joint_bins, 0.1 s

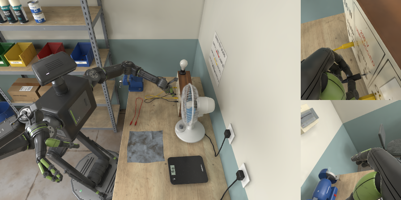R joints 30 117 26 137 80 -93 147, 344 -357 1375, 89 10 -45, 13 -99 5, 96, tips 15 -12 123, 21 106 124, 4 106 125, -13 107 122, -28 104 102. L joints 52 66 -61 81 40 -79 140, 521 557 903, 49 -1 -87, 32 -93 19, 1, tips 18 -35 106, 19 -56 108, 7 -45 63, -10 -42 56, -22 -42 51. Torso joints 459. Base. Camera 720 -561 1977, -24 66 -71, 95 32 -2

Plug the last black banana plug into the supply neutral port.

128 128 128 128 128 128 128 255 128 128 128 128 128 128 128 128 128 128 128 128 128 128 128 128 128 128 128 128 128 128 0 128 128 128 128 128 128 128 128 128 128 128 128 128 128 128 128 128 128 128
